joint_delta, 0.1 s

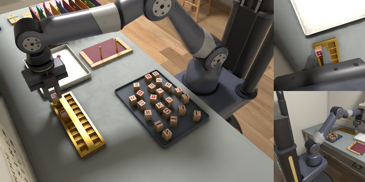R joints 12 49 41 0 90 78, 642 -118 843, 0 1 -100, -100 0 0, 19. Torso joints 284. Base. Camera 706 423 1390, -39 -55 -74, -82 58 0

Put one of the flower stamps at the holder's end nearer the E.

R500502515500483500496 B500500500
